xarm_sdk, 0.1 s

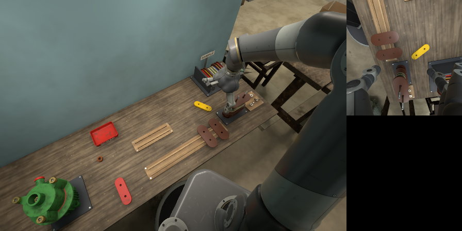R 515 217 205, 1 1 -100, 67 74 1, 122, tips 0 -74 176, 30 123 159, 0 71 178, -30 125 157. Base. Head 29 60. Camera -3 188 846, 44 24 -87, 49 -87 0
arm.set_servo_cartesian([515.4, 217.0, 205.0, 179.5, 0.0, 137.8])
arm.set_gripper_position(682)
arm.move_thumb(0.0, -74.2, 176.2)
arm.move_index(30.3, 123.0, 158.6)
arm.move_middle(0.0, 71.3, 178.2)
arm.move_ring(-30.3, 125.2, 156.5)
base.move(0.0, 0.0, 0.0)
head.move(29.0, 60.1)

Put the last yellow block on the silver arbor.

arm.set_servo_cartesian([532.0, 246.9, 157.8, 179.5, 0.0, 153.8])
arm.set_gripper_position(685)
arm.move_thumb(0.0, -74.6, 176.2)
arm.move_index(30.3, 125.2, 156.4)
arm.move_middle(0.0, 71.8, 178.4)
arm.move_ring(-30.3, 125.1, 157.0)
